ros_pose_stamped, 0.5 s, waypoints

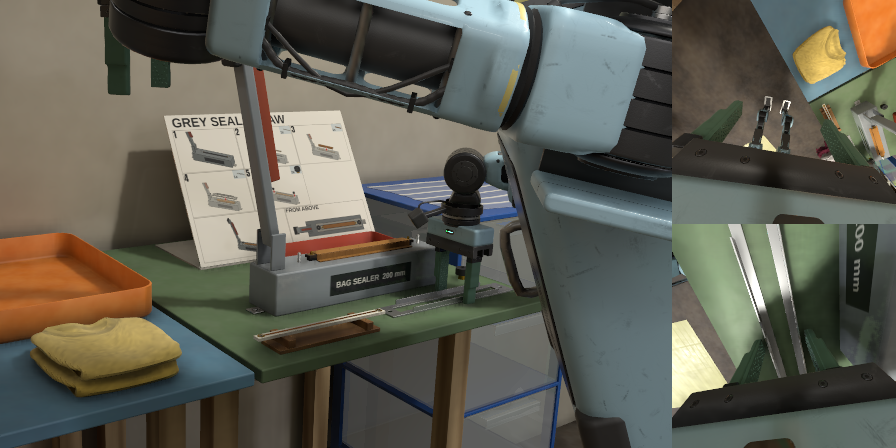R 139 -502 14, 0 0 -100, 71 -71 0, 56. L 496 20 379, 0 0 -100, 0 -100 0, 110. Base. Camera 177 868 441, 12 -97 -23, -99 -13 4
right_pose: {position: {x: 0.1395, y: -0.5017, z: 0.0138}, orientation: {x: 0.923, y: 0.384, z: 0.002, w: 0.000}}
right_gripper: {position: 0.0565}
left_pose: {position: {x: 0.4956, y: 0.0201, z: 0.3795}, orientation: {x: -1.000, y: 0.000, z: 0.000, w: 0.000}}
left_gripper: {position: 0.1100}
base: {forward: 0.0000, left: 0.0000, turn_left: 0.000}

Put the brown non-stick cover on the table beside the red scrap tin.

right_pose: {position: {x: 0.1424, y: -0.5020, z: 0.0922}, orientation: {x: 0.923, y: 0.384, z: 0.004, w: -0.001}}
left_pose: {position: {x: 0.4955, y: 0.0202, z: 0.3797}, orientation: {x: -1.000, y: 0.000, z: 0.000, w: 0.000}}
